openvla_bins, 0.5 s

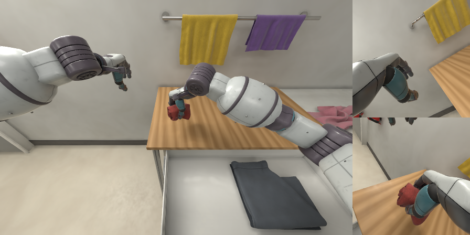R 6 -24 640, 0 74 68, -51 -58 64, 29, tips 21 32 153, 29 81 154, 6 83 155. L -229 -165 571, 0 40 92, 0 92 -40, 50, tips 21 -23 154, 30 -93 155, 6 -93 154. Base. Head 0 42. Camera 672, 0 -74 -67

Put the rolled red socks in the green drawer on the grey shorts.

128 128 128 128 128 128 60 128 128 128 128 128 128 128 128 128 128 128 128 128 128 128 109 128 128 128 128 128 128 128 128 128 122 122 128 128 128
